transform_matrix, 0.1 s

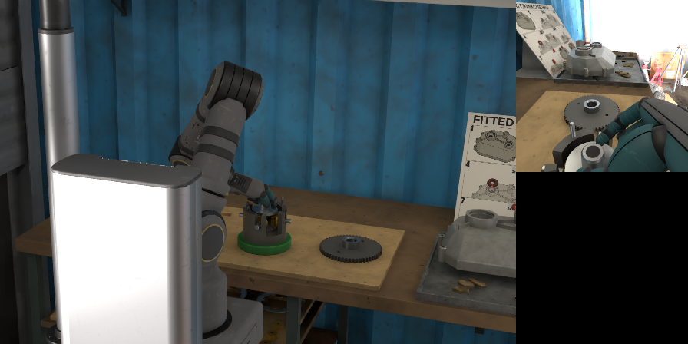R 498 8 112, 68 -16 -72, -25 -97 -2, 18, tips 14 18 104, 12 61 105, 6 37 54. Base. Camera -1179 -529 760, 90 30 -31, 32 -95 2
matrix: 0.696 -0.245 0.675 0.498 -0.191 -0.969 -0.156 0.008 0.693 -0.021 -0.721 0.112; gripper: 0.018; thumb: 0.014 0.018 0.104; index: 0.012 0.061 0.105; middle: 0.006 0.037 0.054
base: 0.000 0.000 0.000

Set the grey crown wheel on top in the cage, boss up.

matrix: 0.696 -0.245 0.675 0.498 -0.190 -0.969 -0.156 0.008 0.693 -0.019 -0.721 0.112; gripper: 0.022; thumb: 0.013 0.015 0.104; index: 0.012 0.063 0.105; middle: 0.006 0.036 0.060
